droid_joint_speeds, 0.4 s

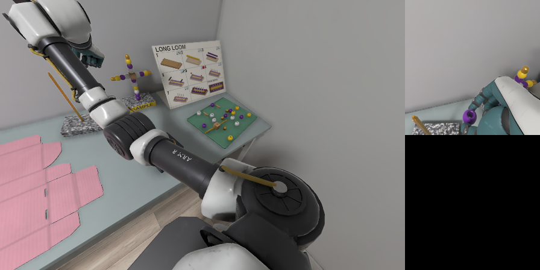R joints 81 -5 59 -14 -92 58, 756 -199 265, 30 36 -88, 65 -75 -8, 10, tips 15 30 124, 16 65 125, 7 45 65, -10 43 58, -22 41 52. Torso joints 222. Base. Head -51 43. Camera 118 -67 534, 35 -57 -75, -77 -63 12

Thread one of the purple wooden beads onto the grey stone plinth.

[0.29, -0.18, -0.53, -0.01, 0.37, -0.15, 1.00, -0.002, 0.008, -0.002, 0.000, -0.007, -0.003, 0.000, 0.000, 0.000, -0.002, 0.000, -0.002, 0.000, 0.003, -0.003, 0.000, 0.000, 0.000, 0.000, 0.00, 0.00]
